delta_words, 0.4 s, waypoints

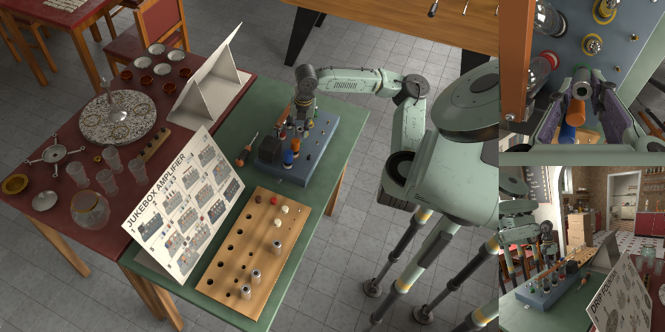R 166 1083 991, 0 100 0, 99 0 -15, 26. Base. Camera 1189, -1 79 61, 100 2 0

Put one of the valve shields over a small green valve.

R left 1 down 12 cw 17 close 12 B500500500
